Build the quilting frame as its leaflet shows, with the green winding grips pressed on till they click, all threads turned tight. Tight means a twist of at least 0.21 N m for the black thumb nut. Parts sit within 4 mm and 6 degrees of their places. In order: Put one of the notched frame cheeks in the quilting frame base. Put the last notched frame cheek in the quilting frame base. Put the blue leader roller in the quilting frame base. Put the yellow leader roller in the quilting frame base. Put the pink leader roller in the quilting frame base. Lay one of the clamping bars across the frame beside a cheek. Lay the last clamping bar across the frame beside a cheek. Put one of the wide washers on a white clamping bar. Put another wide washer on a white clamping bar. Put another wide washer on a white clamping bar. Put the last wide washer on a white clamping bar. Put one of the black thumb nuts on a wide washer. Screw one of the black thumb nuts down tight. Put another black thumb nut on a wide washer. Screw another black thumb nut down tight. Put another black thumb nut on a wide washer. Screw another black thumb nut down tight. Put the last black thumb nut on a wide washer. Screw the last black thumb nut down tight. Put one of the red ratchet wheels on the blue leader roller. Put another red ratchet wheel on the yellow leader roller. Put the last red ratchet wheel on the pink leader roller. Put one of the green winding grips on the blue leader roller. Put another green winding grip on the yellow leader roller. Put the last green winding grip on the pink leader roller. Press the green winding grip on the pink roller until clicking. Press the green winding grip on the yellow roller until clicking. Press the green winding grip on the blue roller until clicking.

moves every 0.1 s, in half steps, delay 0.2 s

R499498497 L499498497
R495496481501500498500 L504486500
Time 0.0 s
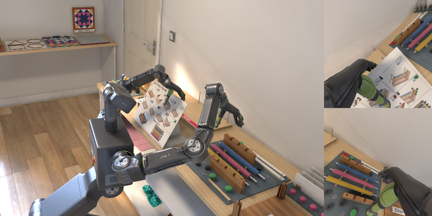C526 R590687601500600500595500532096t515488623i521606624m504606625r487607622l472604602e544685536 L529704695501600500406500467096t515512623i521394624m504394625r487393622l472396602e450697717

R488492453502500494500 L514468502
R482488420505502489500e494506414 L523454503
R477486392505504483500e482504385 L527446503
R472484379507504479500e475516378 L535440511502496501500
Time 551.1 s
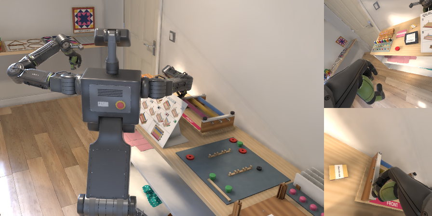C526 R544731778500600500597500523000t527550618i523556624m505555623r490543556l478541551e542674699 L377670722500600501474501403016t517474607i517431608m506456574r490460566l478461560e316658659

R473496506t493512495m500486494
R471496507i497485494m500485493
R471496507t494512494i498484494
R472498503502496502500t495513494m500484492
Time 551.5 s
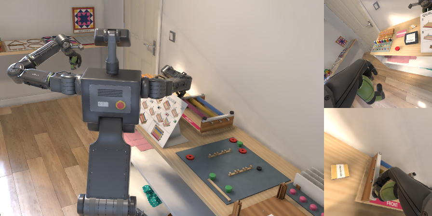C526 R542730779500600500597500524000t524550619i522556625m506556625r490543556l478541551e540674700 L377670722500600500474501403016t517474607i517431608m506456574r490460566l478461560e316658659

R472498501
R474498502t495513493
R478498502500498502500i497483493m505483492
Rt495514493
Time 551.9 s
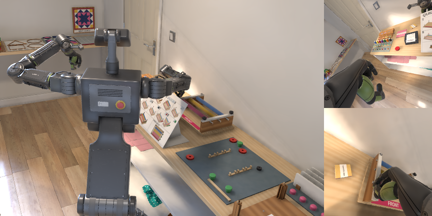C526 R540730780501600500597499525000t524550619i523556626m500556626r490543556l478541551e539674700 L377670722500600500474501403016t517474607i517431608m506456574r490460566l478461560e316658659

Rt495513493
R498496498500500500500t495513492i497484493
hold
Rt495512492i496484494
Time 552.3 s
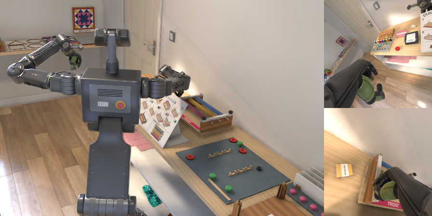C526 R539730780500600500597500526000t524550619i524556626m501553625r490543556l478541551e539674701 L377670722501600500475501403016t517474607i517431608m506456574r490460566l478461560e316658659

Rt495512492i496485494
Rt495511492i497486494
Rt495504496i500490496m503494496r500501498l500501498
Rt494496500i501495499m503498499
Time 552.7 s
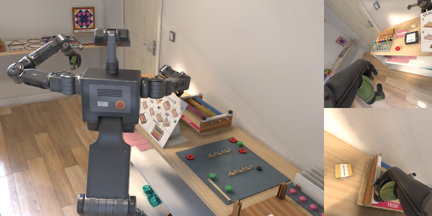C526 R540730780501600500597499525000t523549618i521556626m502548623r490543556l478541551e539674700 L377670722501600500475501403016t517474607i517431608m506456574r490460566l478461560e315658659

Rt493488503i501500501m503503501r500501498
Rt494488503i501501501r500500501l500500501
R498492500i501502501r500499503l501499503
R504484498t499505499i499495499m500496498r500498504l501498504
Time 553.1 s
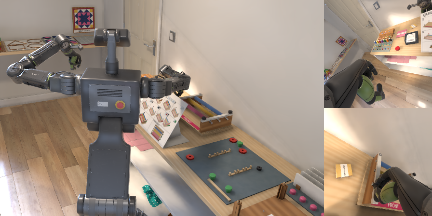C526 R539730780501600500597499526000t517542619i523554626m506550624r490543554l478542549e539674701 L377670722501600501475501403016t517474607i517431608m506456574r490460566l478461560e315658659

R508472499t501516495i498490496m499492496r500499502
R508458499t502520493i498489494m499491495l500500501
R519452490t499492504i501501501m501502502r500498508l500498507
R541450474500504500500t499491505
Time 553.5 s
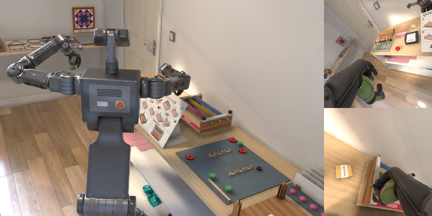C526 R540726781501600500597500525000t516544619i522551625m505547623r490542558l479540553e540671700 L376670722501600500475501403016t517474607i517431608m506456574r490460566l478461560e315658659

R564456460500508500500t498492505i501499501
R581464451500510500500t499498502
R577472453500508500500t500502500
R560482463t500504500e539486467
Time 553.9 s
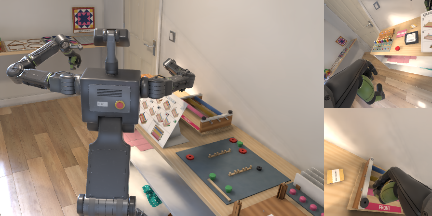C526 R550716775501600500598499522000t515536624i524552626m507550625r490540566l478539559e550668694 L376670722501600500474501403016t517474607i517431608m506456574r490460566l478461560e315658659

R534492477500502500500i500499499
R513494489t500503500
Rt500504500
R500498498t501508497i499496498m499496498r500501499l501501499
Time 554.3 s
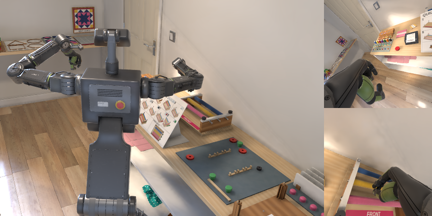C526 R561713768500600500598500519000t515539624i524550626m507550625r490540566l478539560e556666688 L377670722501600500475501403016t517474607i517431608m506456574r490460566l478461560e316658659

Rt502518492i497490496m499490495r500500498l501501498
Rt501511496i498493498m499493497r500500497l501501497
Rt500501500i499498500m499499500r500500497
Ri499499500r500500497l500500498
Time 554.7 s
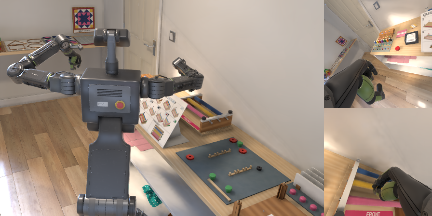C526 R561713768501600500598499519000t516543623i524549625m507549625r490540564l479539558e556666688 L377670722501600500474501403016t517474607i517431608m506456574r490460566l478461560e316658659

R500500498t500501499r500500497l500500498
Rt500503499m500499499r500501498l500500498
R500498498l500501499
hold
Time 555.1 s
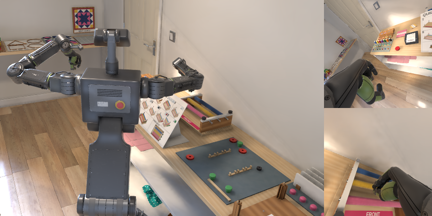C526 R561714768501600500598499519000t515541624i524550626m506549625r490540561l479540555e556666688 L377670722501600500475501403016t517474607i517431608m506456574r490460566l478461560e316658659

hold
Rt500497501i501507502m500498499
Rt499480504i500525504m499490484r499500501
Rt499470504i496543502m499488466r500500502l500499501
Rt500460500i492544497m500496456l500500502
Rt501469497i492532495m501504466r500500502l500500502
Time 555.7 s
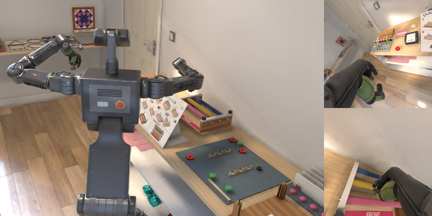C526 R561713768501600500598499519008t515531627i524564629m505542616r490541561l479541555e556666688 L377670722501600500475501403016t517474607i517431608m506456574r490460566l478461560e316658659

Rt501478496i495519495m501506483r500500502l500500502
Rt500486497
Rr500500502l500500502
Rr500500502l500500501
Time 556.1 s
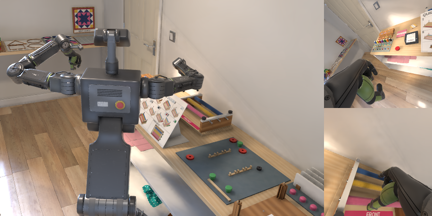C526 R561713768501600500598499519064t515494625i516603625m506543575r490541563l478540557e556666688 L377670722501600500475501403016t517474607i517431608m506456574r490460566l478461560e316658659

B500500494
Rr500499501l501499501 B500500483
B500500469
B500500457
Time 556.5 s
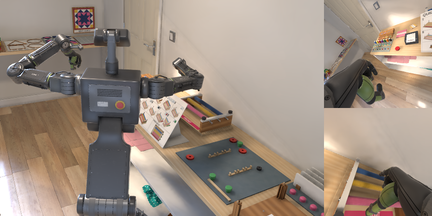C526 R563713767501600500598499517072t515488623i516606624m506543575r490541565l478540559e558666686 L378670723501600500473501404016t517474607i517431608m506456574r490460566l478461560e316658662

B500499447
B500499438
B500500431
B500500426
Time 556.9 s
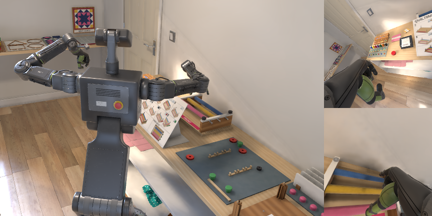C526 R582713749501600500600499504072t515488623i516606624m506543575r490540566l479539559e566666668 L392670732501600500460501408016t517474607i517431608m506456574r490460566l478461560e324658681

B500500425
B500499425
B500499427
B500500432
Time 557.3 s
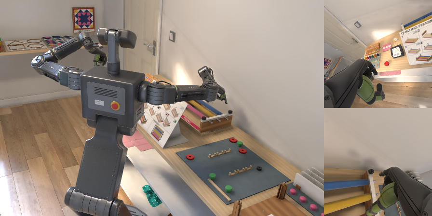C526 R606713716500600500598499482072t515488623i516606624m506543575r490540566l479539559e574666639 L418670741501600500441501419016t517474607i517431608m506456574r490460566l478461560e341658707

B500500440
B500500449
B500500460
B500500472
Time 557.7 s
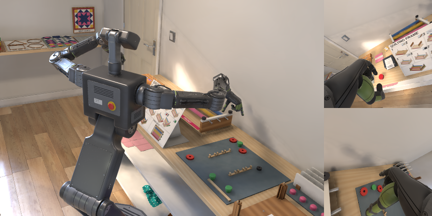C526 R622713682500600500593500463072t515488623i516606624m506543575r490540566l479539559e575666615 L442670743501600500426500432016t517474607i517431608m506456574r490460566l478461560e358658725

B500499485
hold
hold
hold
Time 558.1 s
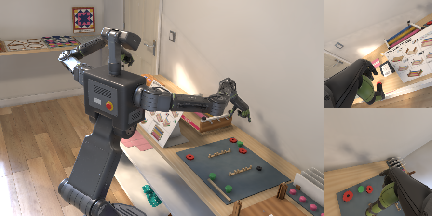C526 R626713669500600500590500456072t515488623i516606624m506543575r490540566l479539559e574666608 L451670743501600500422501438016t517474607i517431608m506456574r490460566l478461560e364658730

hold
hold
hold
R508510479t500510501i499494501
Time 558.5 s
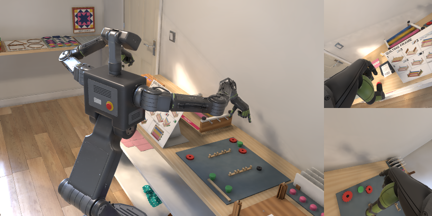C526 R626713669500600500590499456072t515488623i516606624m506543575r490540566l479539559e574666608 L451670743501600500422501438016t517474607i517431608m506456574r490460566l478461560e364658730

R516524457500502500500t500516501i499488501
R527540437500504500500t500515501i500487501
R533552423500506500500t500512500i500486500
R535556415500506500500t500513500i500486500
